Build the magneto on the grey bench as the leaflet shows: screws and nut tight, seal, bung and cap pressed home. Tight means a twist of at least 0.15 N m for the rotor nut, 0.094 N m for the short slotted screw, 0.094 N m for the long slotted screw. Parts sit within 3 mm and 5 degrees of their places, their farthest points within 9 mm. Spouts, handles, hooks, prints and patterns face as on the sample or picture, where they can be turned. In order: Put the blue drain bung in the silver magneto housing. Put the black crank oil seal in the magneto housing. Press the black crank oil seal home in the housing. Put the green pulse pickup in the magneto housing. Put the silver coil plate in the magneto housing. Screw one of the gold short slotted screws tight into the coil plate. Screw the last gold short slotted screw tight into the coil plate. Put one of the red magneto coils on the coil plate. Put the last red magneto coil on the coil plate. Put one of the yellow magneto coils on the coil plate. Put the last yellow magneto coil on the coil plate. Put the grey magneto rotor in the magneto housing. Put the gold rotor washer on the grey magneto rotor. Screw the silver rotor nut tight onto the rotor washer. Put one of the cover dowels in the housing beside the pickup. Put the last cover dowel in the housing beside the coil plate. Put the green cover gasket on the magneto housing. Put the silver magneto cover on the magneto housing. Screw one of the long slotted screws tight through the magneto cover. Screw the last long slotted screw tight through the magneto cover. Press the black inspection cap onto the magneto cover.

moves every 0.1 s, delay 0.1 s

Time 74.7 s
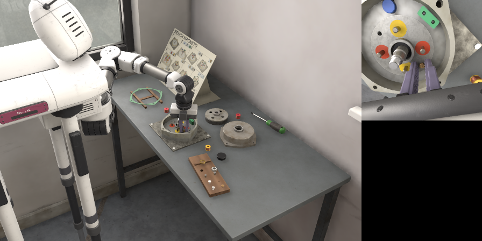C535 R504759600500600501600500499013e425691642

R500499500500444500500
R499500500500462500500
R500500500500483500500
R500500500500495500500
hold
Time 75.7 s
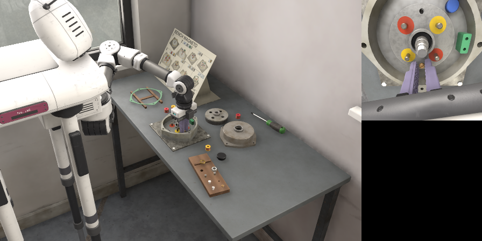C535 R504758600500600501572499569010e425684640

hold
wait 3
R500500500500523500500e499511504
R500500500500546500500
R500500500500558500500
R500500500500559500500
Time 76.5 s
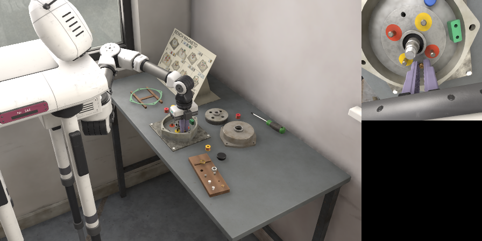C535 R504758600500600501594500534009e425688641

R499500500500559500500
R499500499500559500500
R499500499500559501500e501516504
R499500499500559501500
R498500499500559501500
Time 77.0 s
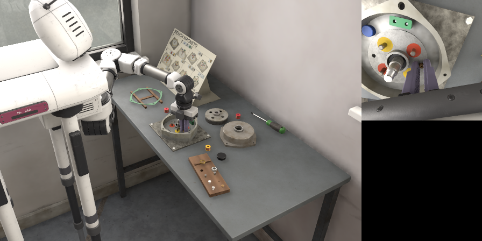C535 R504758600501600501577500436009e425695643

R498500500500559501500
R498501500500559501500
R498501500500559501500
R498501500500559501500
R498501500500559501500e502512501
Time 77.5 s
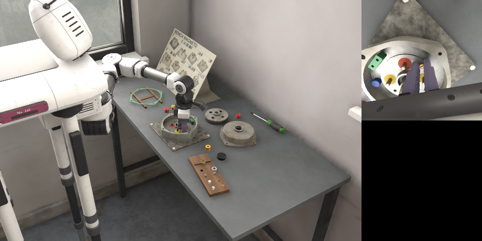C535 R504759600501600501484501401009e426701644

R498501500500560501500
R498501501500559501500
R498501501501559501500
R498501501501559501500
R499501501501559501500
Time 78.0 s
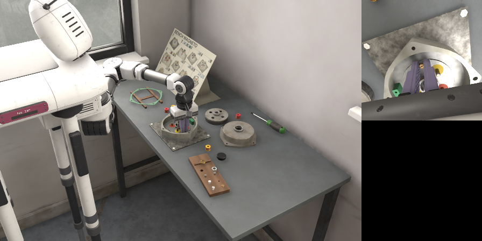C535 R504759599501600500406501465009e426706645

R499501501500559500500e501510500
R499501501500559500500
R499501501500559500500
R500501501501559500500
R500501501501559500500
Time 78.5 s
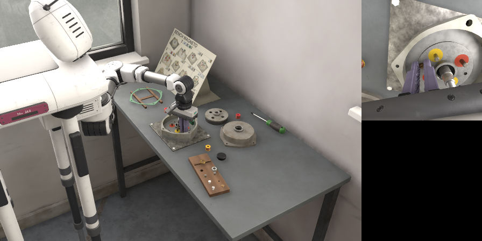C535 R504759600501600500423501563009e426711645

R500501501501559500500
R500501501501559500500
R500501500501559500500e503508500
R500501500500556500500
R500501500500538500500
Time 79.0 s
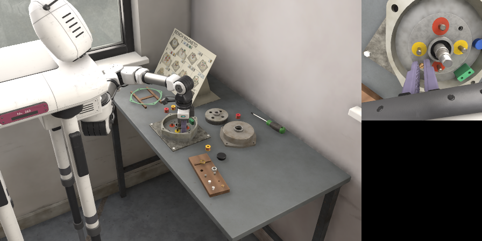C535 R504759600500600501516499599009e427714645

R500501500500518500510
R500501500500505500504
hold
hold
hold
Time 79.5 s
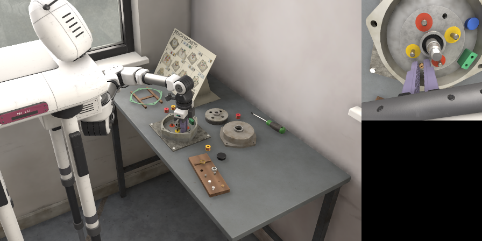C535 R504759600500600500540499592012e427715645

hold
hold
hold
R500500500500477500500
R500500500500455501500
R500499500500444501500
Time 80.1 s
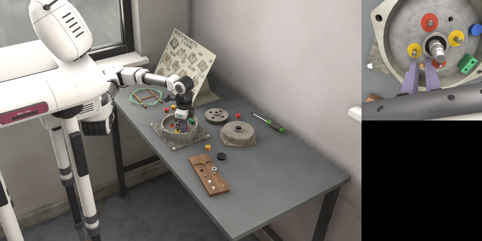C535 R504759600500600500520500598013e427715645

R501499500500443500500e501497500
R501500500500442499500
R500500500500442500500
R500500500500443500500
R500500500500443500500
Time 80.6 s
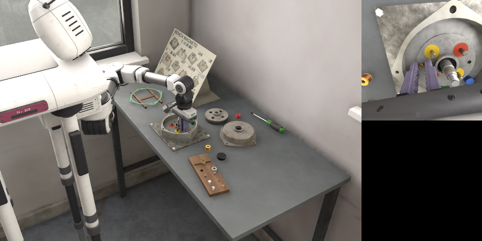C535 R504759600500600500428500569013e427712645

R500500500500443500500
R500500500500442500500
R500500500500442500500
R500500500500443500500
R500499500500443500500
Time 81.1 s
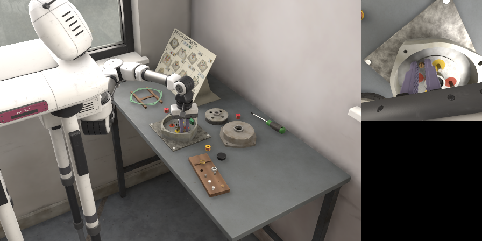C535 R504759600500600501403500475013e427708645

R500500500500443500500e500494499
R500500500500442500500
R500500500500442500500
R500499500500443500500
R500500500500443499500
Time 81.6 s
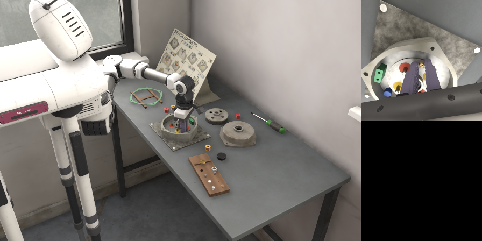C535 R504759600499600501470500405013e426703644

R500500500500443499500
R499500500500443500500e498492499
R499500500500442500500
R500500501500442500500
R500499501500443500500
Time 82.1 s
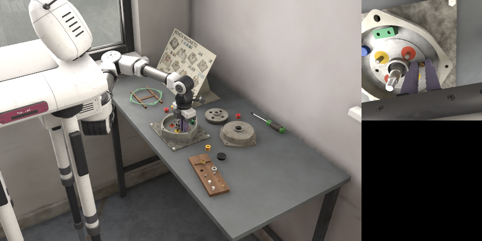C535 R504759600500600501565500424013e425698644

R500499500500446500500
R500500500500463500500
R500501500500483500500
R500500500
hold
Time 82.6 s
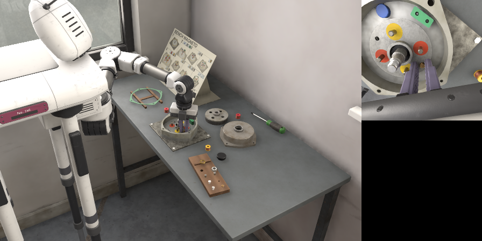C535 R504759600500600501598500479013e425693642

R500500500500500500500
R500500500500500500487
hold
hold
hold
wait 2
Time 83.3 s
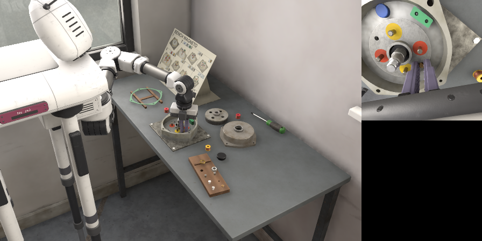C535 R504758600501600501598500479009e425692642

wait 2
R499500500500522501500
R499500500500545501500e501513503
R499500500500556501500
R499500500500557500500
R499500500500557500500
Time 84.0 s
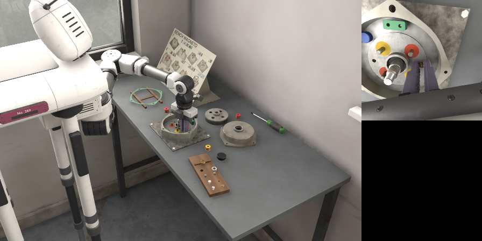C535 R504759600500600501569500428009e426696643

R499500500500557500500
R499500500500557501500
R499500500500557501500
R499500500500557501500e502514502
R499500500500557500500
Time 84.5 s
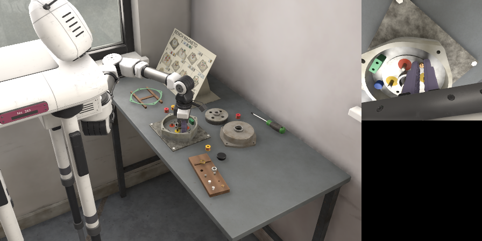C535 R504759600500600501476501403009e426702644

R499500500500557500500
R499500500500557500500
R499500500500557501500
R499500500500557501500
R499500500500557500500
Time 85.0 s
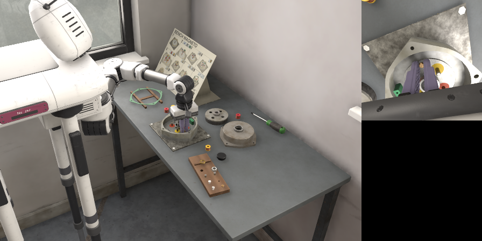C535 R504759600500600500405500469009e426707645

R499500500500557500500
R499500500500557500500
R499500500500557501500
R500500500501557501500
R500500500500553500500e502508500
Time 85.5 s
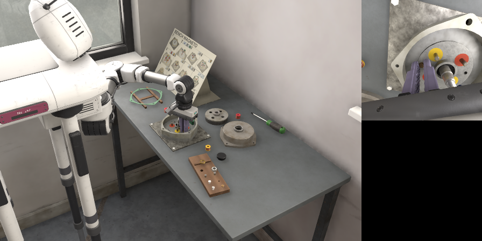C535 R504759600500600500423500564009e427711645

R500500500500536500500
R500500500500517500510
R500500500500505500504
hold
hold
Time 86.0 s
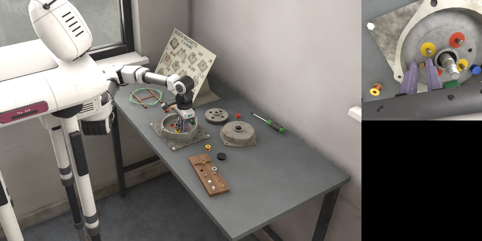C535 R504759600500600500457500590019e427713645

hold
hold
hold
hold
R499500500500477500500
R499500500500454500500
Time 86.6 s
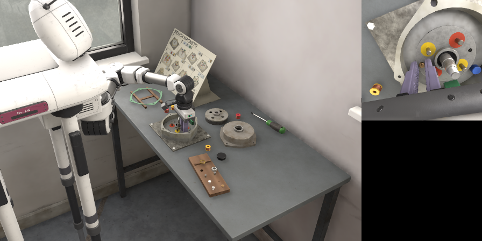C535 R504759600500600500457500590013e427713645

R500500500500443500500e499495500
R500500500500442500500
R500500500500442500500
R500500500500442500500
R500500500500442500500
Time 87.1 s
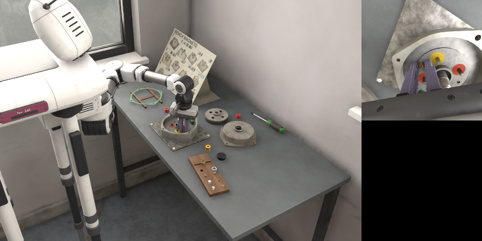C535 R504759600500600501402500520013e427710645

R500499500500442500500
R500499500500442500500e498493500
R500500500500445500500
R500501500500462500500
R500500500500482500500
